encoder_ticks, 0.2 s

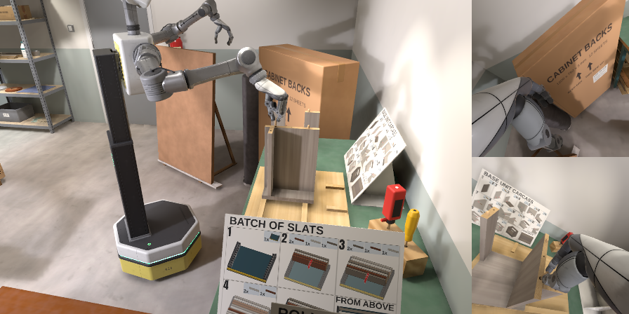R joints -26 83 36 90 61 -72 42, 400 -849 1075, 0 0 -100, 62 -78 -1, 0, tips 17 40 134, 17 61 136, 6 48 73, -11 44 65. L joints 67 65 -34 108 78 -96 43, 650 293 1187, -17 0 -98, -97 16 17, 67, tips 12 -9 134, 25 -93 135, 7 -93 136, -12 -93 132. Torso joints 857. Base. Camera -192 -1860 1509, 35 82 -45, 91 -40 -3
1748,2992,2457,3071,2746,1224,2522,0,17,40,134,17,61,136,6,48,73,-11,44,65,2813,2790,1657,3281,2940,954,2542,67,12,-9,134,25,-93,135,7,-93,136,-12,-93,132,857,0,0,2048

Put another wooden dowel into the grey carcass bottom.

1749,2991,2454,3071,2745,1226,2523,0,17,44,134,18,57,134,7,47,73,-11,45,65,2813,2790,1656,3281,2940,954,2542,67,12,-8,134,26,-92,135,7,-93,136,-12,-93,132,857,0,0,2048
